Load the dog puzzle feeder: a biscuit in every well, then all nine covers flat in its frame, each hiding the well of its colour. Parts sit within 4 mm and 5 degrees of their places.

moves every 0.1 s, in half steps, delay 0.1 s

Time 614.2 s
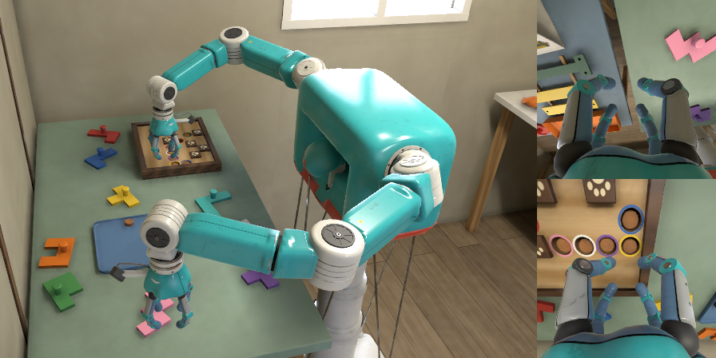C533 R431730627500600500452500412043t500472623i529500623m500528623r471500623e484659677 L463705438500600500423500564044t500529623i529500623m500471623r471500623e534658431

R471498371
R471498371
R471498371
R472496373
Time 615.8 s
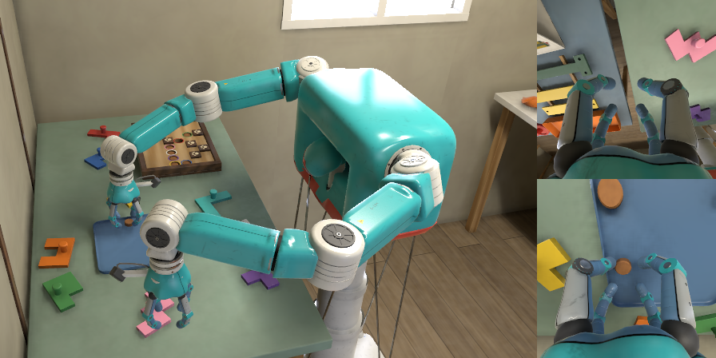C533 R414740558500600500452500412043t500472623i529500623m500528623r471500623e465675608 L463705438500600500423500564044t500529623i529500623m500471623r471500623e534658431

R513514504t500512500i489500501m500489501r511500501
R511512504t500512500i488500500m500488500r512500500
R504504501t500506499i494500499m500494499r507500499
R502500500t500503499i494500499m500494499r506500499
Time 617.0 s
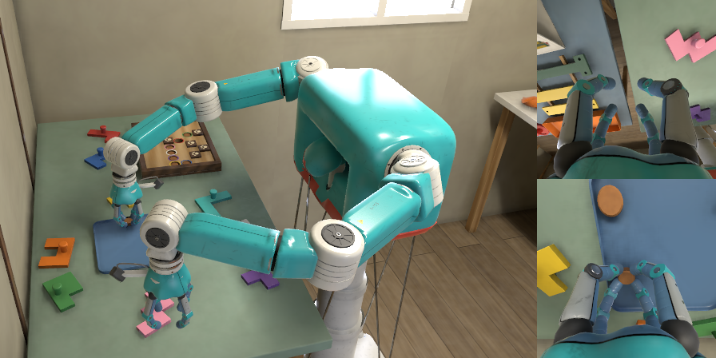C533 R416740558500600500452499412019t500485623i515500622m500517623r483500623e465676610 L463705438500600500423500564044t500529623i529500623m500471623r471500623e534658431

R503440538
R505458576e493474587
R507478610e499480612
R511492630t500510495i489500494m500486493r513500493e509488620
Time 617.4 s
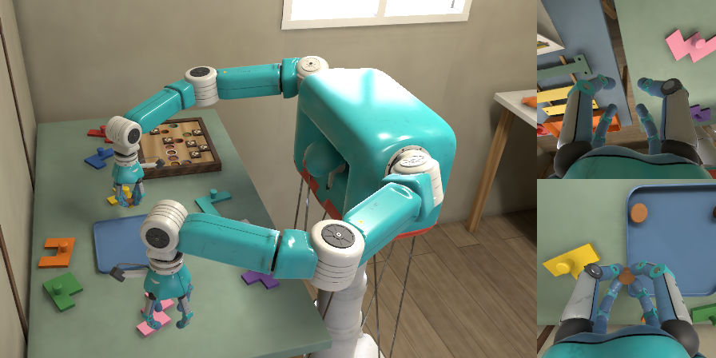C533 R417731570499600500452500412019t500485623i515500622m500517623r483500623e463670622 L463705438500600500423500564044t500529623i529500623m500471623r471500623e534658431

R509494634t500509495i490500495m500487494r512500494e521492618
R511498634e530490613
R511498634e537482605
R509498634
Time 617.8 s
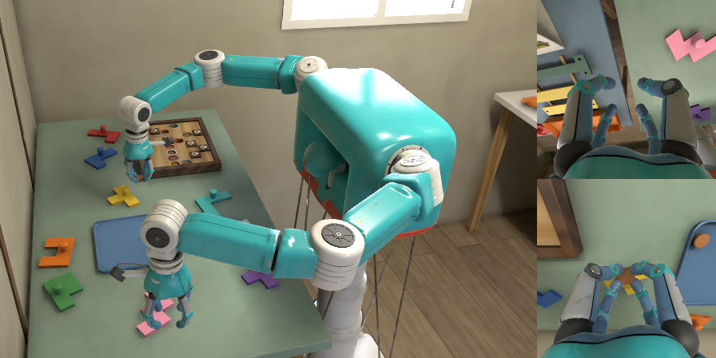C533 R419730599499600500452499412019t500485623i515500622m500517623r483500623e467667648 L463705438500600500423500564044t500529623i529500623m500471623r471500623e534658431

R510498636
R509496634500502500500
R509496634
R511498634
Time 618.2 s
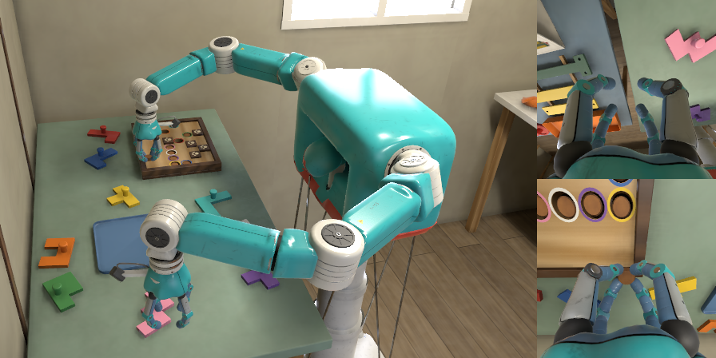C533 R421730628499600500452499412019t500485623i515500622m500517623r483500623e477663668 L463705438500600500423500564044t500529623i529500623m500471623r471500623e534658431

R511498634
R512498636
R509498634
R509498632e531484527
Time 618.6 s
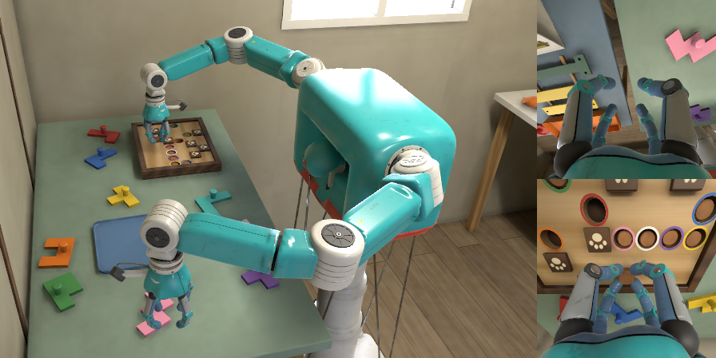C533 R423730657499600500452499412019t500485623i515500622m500517623r483500623e488660680 L463705438500600500423500564044t500529623i529500623m500471623r471500623e534658431

R510502624e524488520
R509512596502500500500
R507524562
R505528530
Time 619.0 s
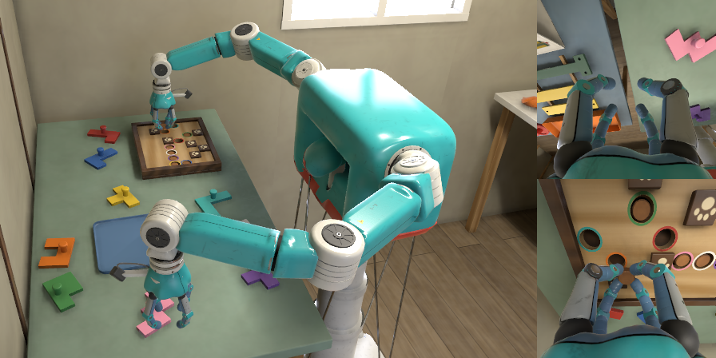C533 R425732680500600500452500412019t500485623i515500622m500517623r483500623e493658685 L463705438500600500423500564044t500529623i529500623m500471623r471500623e534658431

R504526510
R502518500
R500510500
R500504500
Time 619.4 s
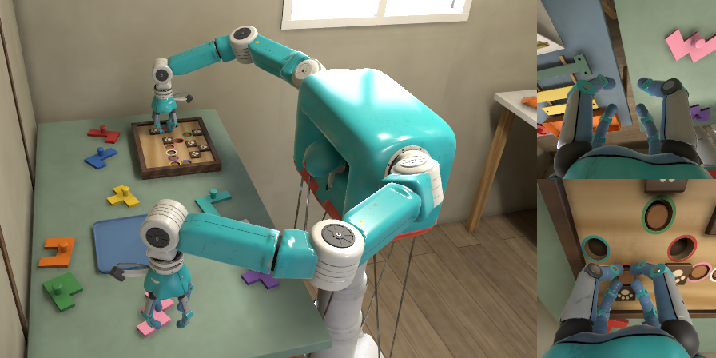C533 R425737683500600500452500412019t500485623i515500622m500517623r483500623e493660685 L463705438500600500423500564044t500529623i529500623m500471623r471500623e534658431

Rt500510495i488499494m500485493r514499493
Rt500512494i486499493m500483492r516499492
Rt500513493i484499491m500482490r518499491
R500502500t500510495i488500494m500486493r513500494
Rt500503498i496500498m500495498r505500498
Rt500499500i501500500m500501500r499500500
Rt500498500i502500500m500502500r498500500
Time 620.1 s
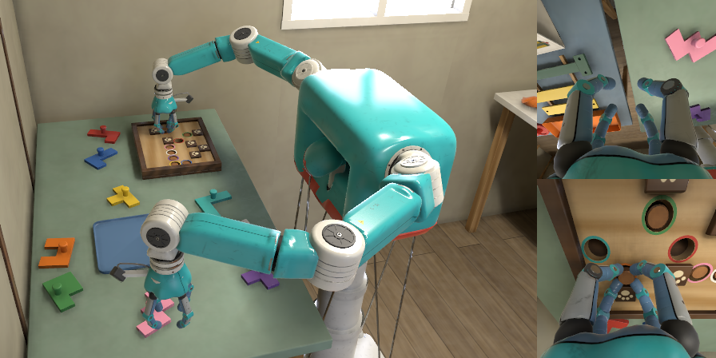C533 R425738683499600500452500412019t500484623i516500622m500517622r483500623e493661685 L463705438500600500423500564044t500529623i529500623m500471623r471500623e534658431

R500500500t500497500i503500500m500504500r496500500
R498494498t500496500i504500500m500505500r495500500
R499486496t500489500i510500501m500513501r487500501
R501470482t500491500m500515501r485500501
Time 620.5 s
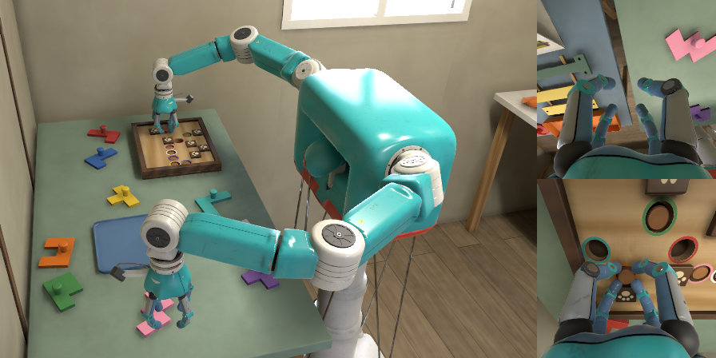C533 R425738683500600500452500412024t500481623i519500622m500518622r481500622e493661685 L463705438500600500423500564044t500529623i529500623m500471623r471500623e534658431

R503458461m500515501r485500501
R509464423i504500500m500504501r495500501
R516478392i502500500m500498500r502500500
R518488373m500496500
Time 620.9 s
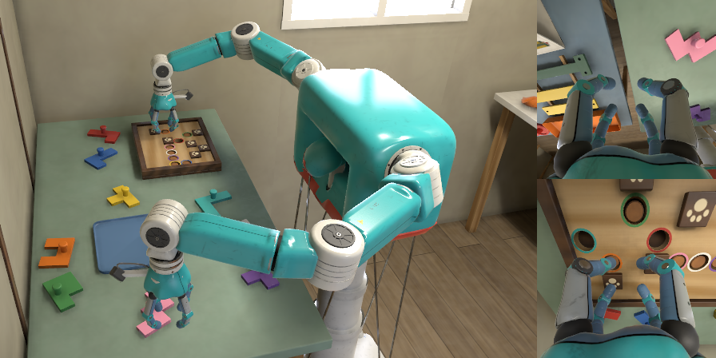C533 R426731674500600500452500412047t500472623i528500623m500533623r467500623e494657685 L463705438500600500423500564044t500529623i529500623m500471623r471500623e534658431

R519494367e474500478
R519496363498500500500
R521496364
R521498366
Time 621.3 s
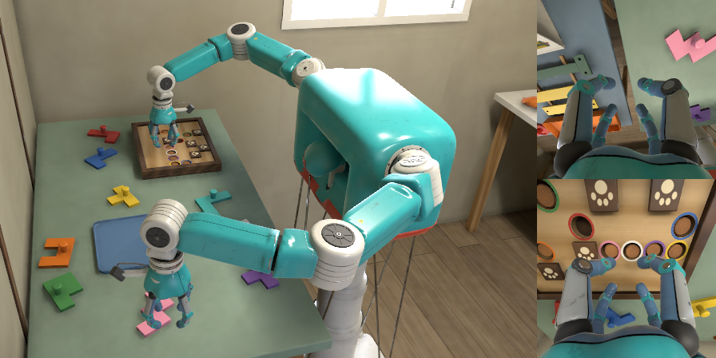C533 R429730646499600500452500412044t500472623i528500623m500529623r471500623e489657681 L463705438500600500423500564044t500529623i529500623m500471623r471500623e534658431

R519496365
R519496365
R521496364
R521496366e450522422
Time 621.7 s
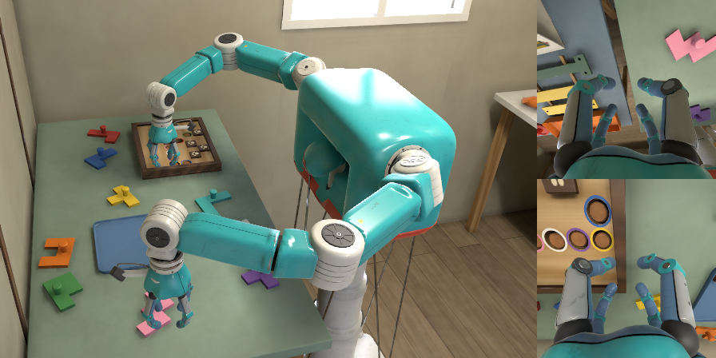C533 R433730616500600500452500412044t500472623i528500623m500529623r471500623e479663670 L463705438500600500423500564044t500529623i529500623m500471623r471500623e534658431

R521498366e452520413
R519498367500502500500e454516400
R521498364
R521496366
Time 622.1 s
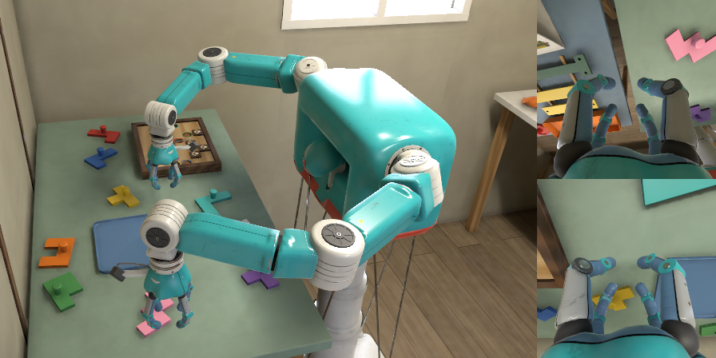C533 R437730587500600500451500413044t500472623i528500623m500529623r471500623e468667651 L463705438500600500423500564044t500529623i529500623m500471623r471500623e534658431

R521496366
R521496366
R522500370
R519514389
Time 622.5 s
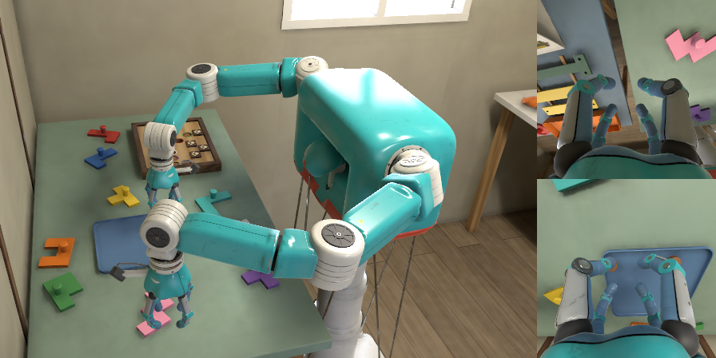C533 R441730558500600500451500413044t500472623i528500623m500529623r471500623e463671626 L463705438500600500423500564044t500529623i529500623m500471623r471500623e534658431

R513530414
R508540454
R505540483
R502526500
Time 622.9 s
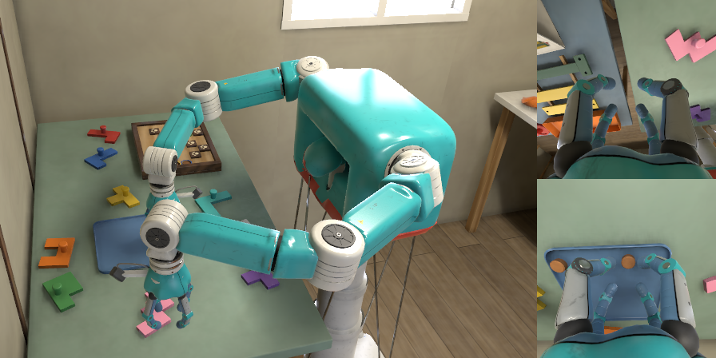C533 R444736539500600501451500413044t500472623i528500623m500529623r471500623e465675607 L463705438500600500423500564044t500529623i529500623m500471623r471500623e534658431

hold
hold
hold
R504506499t500508500i492500500m500492500r508500500
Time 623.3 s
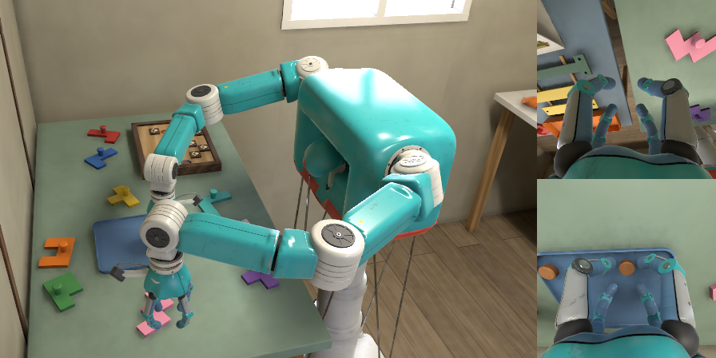C533 R444740539500600500451500413044t500472623i528500623m500529623r471500623e466677607 L463705438500600500423500564044t500529623i529500623m500471623r471500623e534658431

R506516499t500511500i488500500m500489500r512500500
R506514501t500512500i488500500m500488500r512500500
R502506502t500502500i497500499m500497499r503500499e500498500
Rt500506497i490500495m500491496r509500496
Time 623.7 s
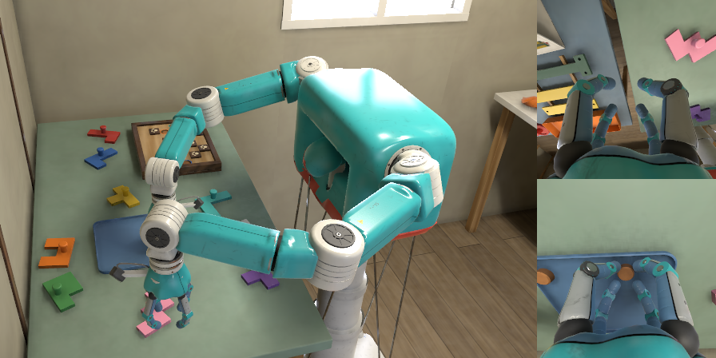C533 R444742539500600500451500413025t500482623i519500624m500520623r480500623e466678607 L463705438500600500423500564044t500529623i529500623m500471623r471500623e534658431

Rt500501499i498500499m500498499r501500499
R502498500t500505499i493500498m500493498r507500498
Rt500508497i488500495m500488495r511500495
Rt500510496i486500494m500486494r514500494
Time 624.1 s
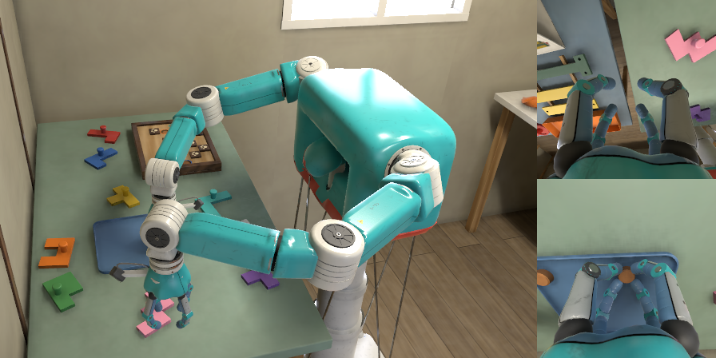C533 R444743539500600500451500413021t500483622i517500622m500518622r483500622e466678606 L463705438500600500423500564044t500529623i529500623m500471623r471500623e534658431

R502494502
R502478502i486500494
R500460502t500509495i486500492m500486493
R500446512t500510495i485500492r514500493
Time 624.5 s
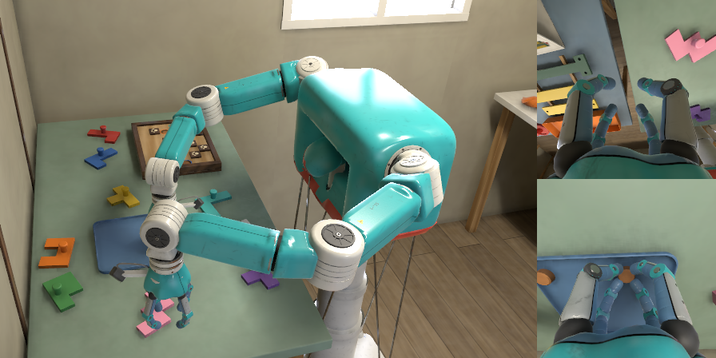C533 R444741539500600500451500413019t500484623i516500623m500517622r484500622e466677607 L463705438500600500423500564044t500529623i529500623m500471623r471500623e534658431

R500442533m500485493
R498456567r515500493
R495474600i485500492m500485492r515500492
R495490621t500511494i484500491m500484491r516500491e498486614
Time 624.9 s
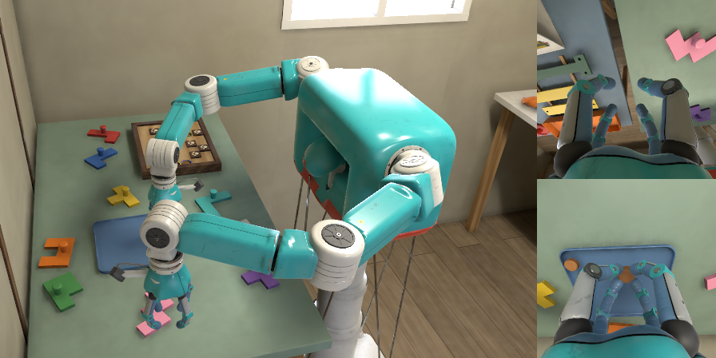C533 R444731546499600500451500413018t500485623i515500622m500516622r484500622e464672615 L463705438500600500423500564044t500529623i529500623m500471623r471500623e534658431

R495496625i483500491m500483491
R496498627t500512494r517500492
R494496627m500483491
R494496627i482500490r517500491
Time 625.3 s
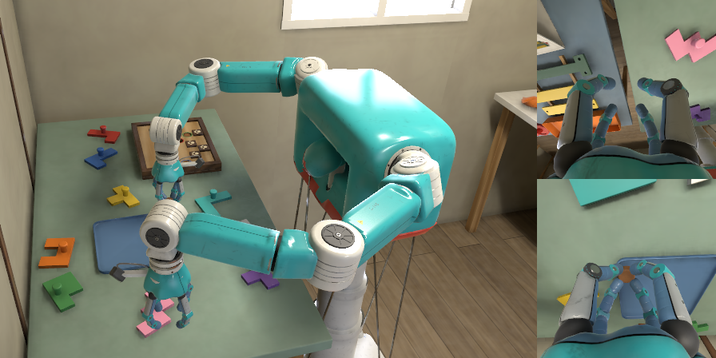C533 R443730573499600500451500413018t500485622i515500622m500516622r484500622e465669641 L463705438500600500423500564044t500529623i529500623m500471623r471500623e534658431

R496498627500498500500
R496498627
R494498627e552466586
R494498627
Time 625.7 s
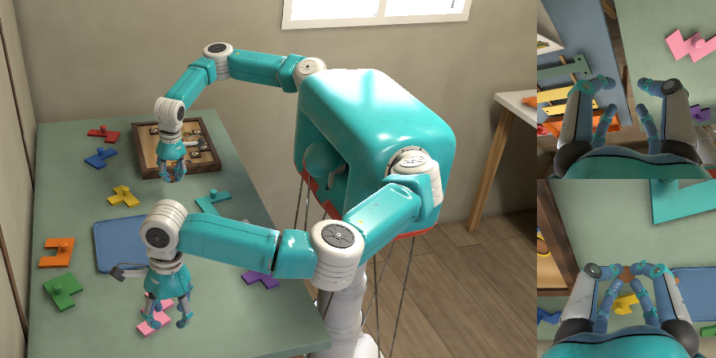C533 R442730600499600500452499412018t500485622i515500622m500516622r484500622e474665664 L463705438500600500423500564044t500529623i529500623m500471623r471500623e534658431

R496498627
R496496627
R494496627
R494498627
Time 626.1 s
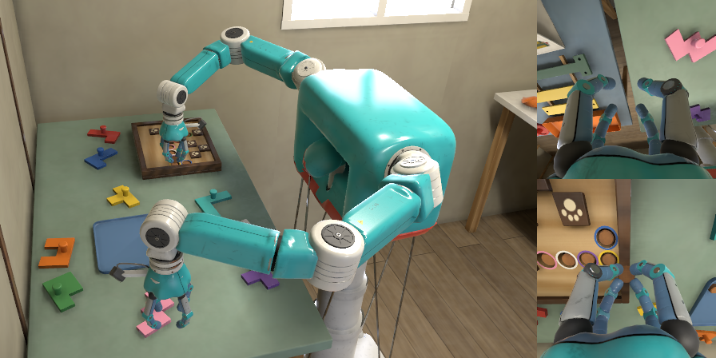C533 R440730627500600500452499412018t500485622i515500622m500516622r484500622e487658679 L463705438500600500423500564044t500529623i529500623m500471623r471500623e534658431

R496498627
R495498625
R496502614502498500500
R497514588
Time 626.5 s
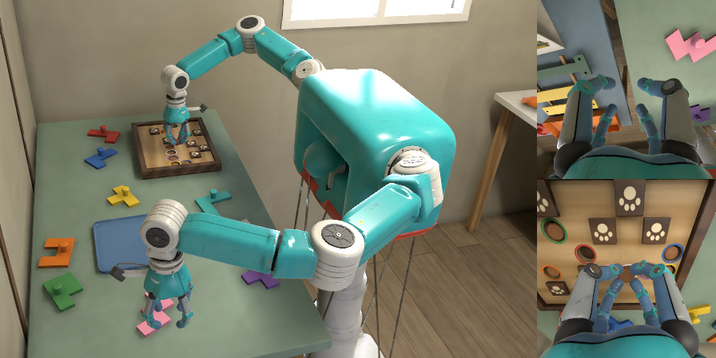C533 R439730654500600500452499412018t500485622i515500622m500516622r484500622e498652688 L463705438500600500423500564044t500529623i529500623m500471623r471500623e534658431

R500524557
R501526528
R501524508
R502518500
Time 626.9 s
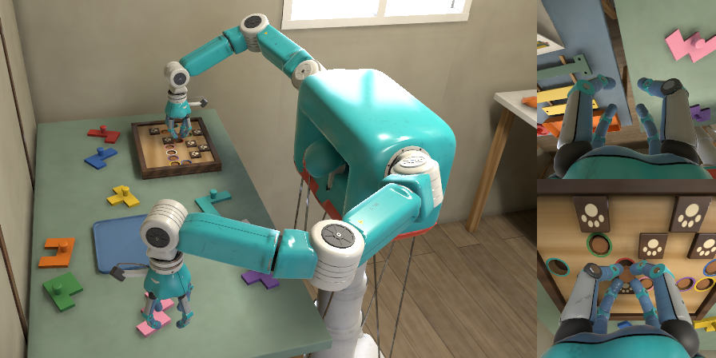C533 R439735668500600500452500412018t500485622i515500622m500516622r484500622e501652689 L463705438500600500423500564044t500529623i529500623m500471623r471500623e534658431

R502512500
R502506500
hold
hold
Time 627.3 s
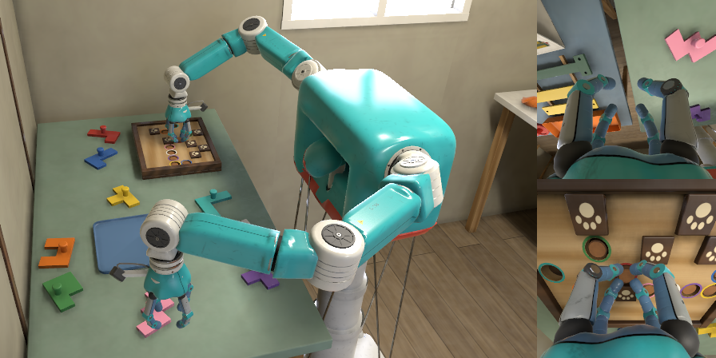C533 R438738668500600500452500412018t500485622i515500622m500516622r484500622e500654689 L463705438500600500423500564044t500529623i529500623m500471623r471500623e534658431

Rt500509495i486500493m500487493r513500493
Rt500503499i495500498m500495498r505500498
Rt500499500i501500500m500501500r499500500
R500496500t500498500i502500500m500502500r498500500
R500492500498500500500t500497500i504500500m500503500r497500500
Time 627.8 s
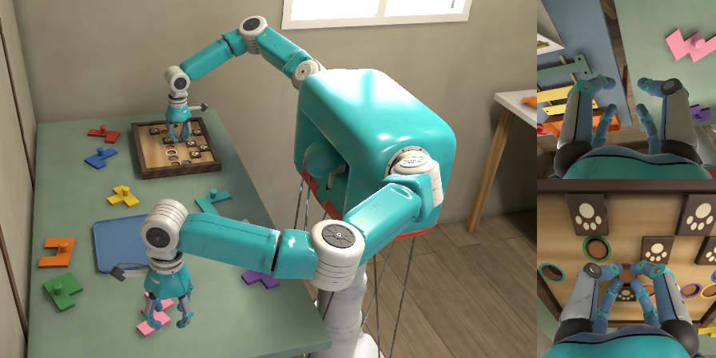C533 R439738668500600500452500412020t500483623i516500622m500517622r483500622e500654689 L463705438500600500423500564044t500529623i529500623m500471623r471500623e534658431

R499484496t500496500i505500500m500504500r496500500
R501470484t500490500i511500500m500512500r489500500
R499460462r489500501
R499466425i507500501m500507501r493500501e480496487
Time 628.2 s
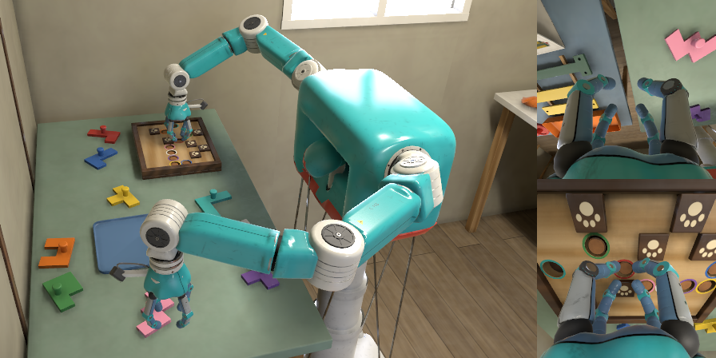C533 R438735667500600500452499412031t500478623i522500622m500522622r478500622e501652689 L463705438500600500423500564044t500529623i529500623m500471623r471500623e534658431

R497478391e461510476
R498490370500498500500t500499500e449520466
R499496366e442532457
R499496364
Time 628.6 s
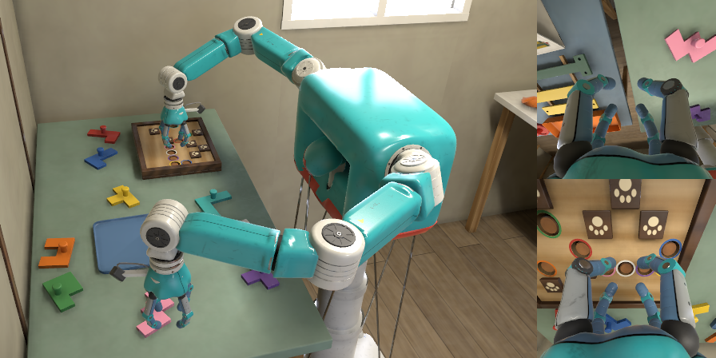C533 R438730645500600500453500412044t500472623i528500623m500529623r472500623e494654685 L463705438500600500423500564044t500529623i529500623m500471623r471500623e534658431

R497496365
R499496364500498500500
R499498364
R499498366
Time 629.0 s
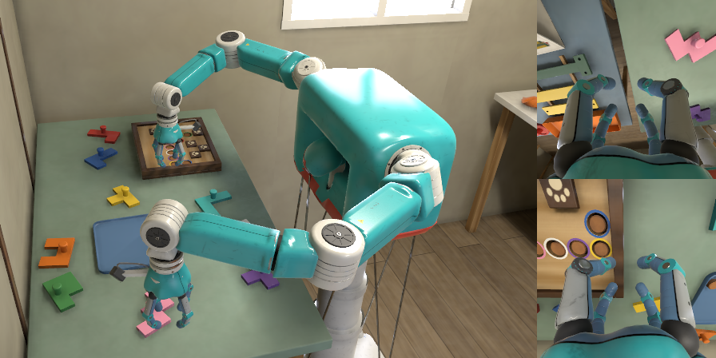C533 R437730616500600500454500411044t500472623i528500623m500529623r472500623e480662672 L463705438500600500423500564044t500529623i529500623m500471623r471500623e534658431

R499498366500498500500e447522404
R499496366e451516393
R499500368e460518389
R501514388e473520401
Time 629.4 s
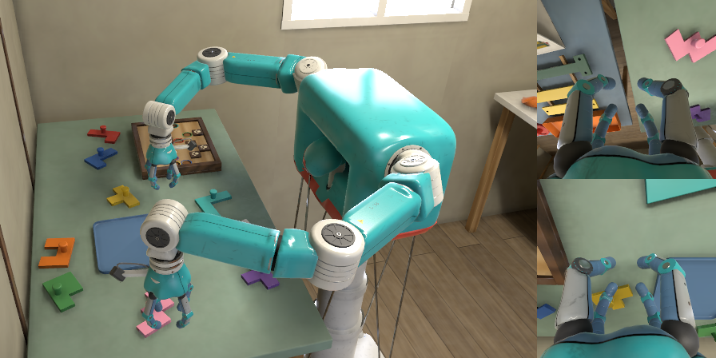C533 R436730587500600500455500411044t500472623i528500623m500529623r472500623e468667650 L463705438500600500423500564044t500529623i529500623m500471623r471500623e534658431

R501530414e486526421
R500540453498498500500
R501540484
R502526500
